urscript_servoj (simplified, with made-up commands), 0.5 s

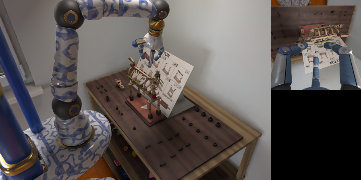R joints -9 10 -27 93 22 81 -70, 473 -25 374, 5 30 -95, 66 71 26, 51, tips 0 -34 147, 29 17 147, -29 17 147. Torso joints 509. Base. Camera -118 -703 833, 48 66 -57, 78 -62 -6
servoj([-0.1556, 0.1766, -0.4640, 1.6224, 0.3889, 1.4218, -1.2173])
rq_move(164)
set_thumb([0.000, -0.034, 0.147])
set_index([0.029, 0.017, 0.147])
set_middle([-0.029, 0.017, 0.147])
set_torso([0.509])
set_base([0.000, 0.000, 0.0000])

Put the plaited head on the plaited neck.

servoj([-0.4077, 0.2014, -0.3371, 1.5615, 0.2489, 1.3603, -0.6624])
rq_move(163)
set_base([0.000, 0.000, -0.0002])
